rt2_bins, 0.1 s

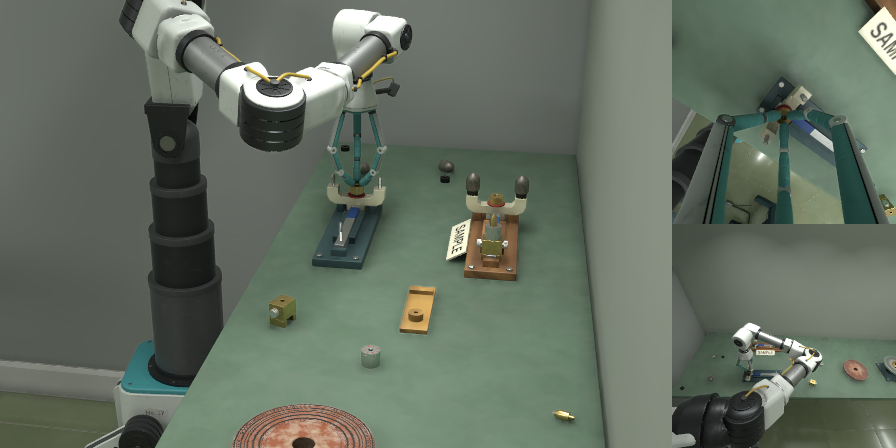R 392 -153 84, 1 0 -100, 4 -100 0, 11, tips 0 -12 200, 10 6 199, -10 6 199. Base. Camera 481 -2004 795, -6 91 -40, 100 7 -1

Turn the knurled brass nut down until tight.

0 128 128 128 128 128 85 236 128 128 128 128 128 128 128 128 128 128 128 128
